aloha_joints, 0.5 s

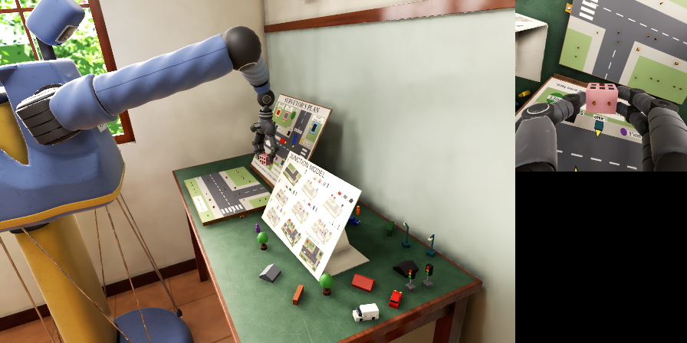R joints 105 11 -113 89 -71 19 58, 779 66 183, -8 1 -100, -33 94 4, 45, tips 0 -34 176, 15 34 178, -15 34 178. Torso joints 759. Base. Camera 384 -1256 702, 23 89 -39, 95 -29 -10
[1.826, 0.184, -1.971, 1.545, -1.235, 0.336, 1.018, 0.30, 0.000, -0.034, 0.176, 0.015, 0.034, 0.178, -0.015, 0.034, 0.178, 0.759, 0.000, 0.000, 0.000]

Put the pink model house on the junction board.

[1.737, 0.025, -1.925, 1.558, -1.215, 0.191, 1.369, 0.20, 0.000, -0.025, 0.175, 0.015, 0.027, 0.177, -0.015, 0.027, 0.177, 0.759, 0.000, 0.000, 0.000]
